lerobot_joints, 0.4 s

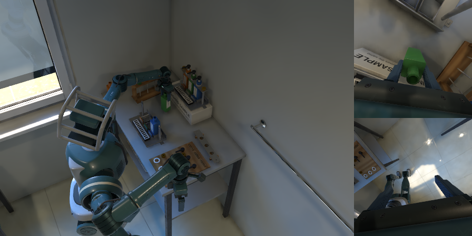R joints -9 133 36 96 -44 102 -151, 362 -316 472, 0 0 -100, 0 -100 0, 110. L joints 82 73 -90 56 -88 83 18, 440 627 128, 1 0 -100, -57 82 0, 49. Torso joints 412. Base. Camera 230 -1006 1640, 12 68 -72, 99 -16 1
{"right_j1.pos": -9.2, "right_j2.pos": 133.4, "right_j3.pos": 35.5, "right_j4.pos": 96.3, "right_j5.pos": -43.8, "right_j6.pos": 102.1, "right_j7.pos": -150.8, "right_grip.pos": 100, "left_j1.pos": 82.4, "left_j2.pos": 72.7, "left_j3.pos": -89.7, "left_j4.pos": 55.5, "left_j5.pos": -87.7, "left_j6.pos": 82.6, "left_j7.pos": 17.7, "left_grip.pos": 45, "t1.pos": 412.2, "forward.pos": 0.0, "left.pos": 0.0, "turn_left.pos": 0.0}

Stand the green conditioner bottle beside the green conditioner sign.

{"right_j1.pos": -9.2, "right_j2.pos": 133.4, "right_j3.pos": 35.5, "right_j4.pos": 96.3, "right_j5.pos": -43.8, "right_j6.pos": 102.1, "right_j7.pos": -150.8, "right_grip.pos": 100, "left_j1.pos": 84.0, "left_j2.pos": 85.3, "left_j3.pos": -87.1, "left_j4.pos": 82.4, "left_j5.pos": -89.9, "left_j6.pos": 86.8, "left_j7.pos": -9.8, "left_grip.pos": 40, "t1.pos": 412.2, "forward.pos": 0.0, "left.pos": 0.0, "turn_left.pos": 0.0}
